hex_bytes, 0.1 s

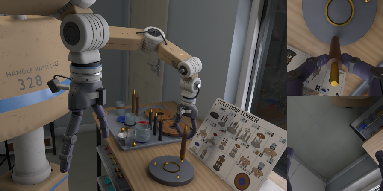R -104 289 494, 0 100 0, 38 0 92, 126, tips 0 -74 146, 0 74 147. L 203 534 1042, 0 100 0, -84 0 55, 14, tips 0 15 145, 0 -16 145. Base. Camera 687, 2 33 95, 100 -5 0

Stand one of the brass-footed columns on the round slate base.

8008008008008008000008008008008008008008017FA7FF800800800FFB800800800800800800800800800
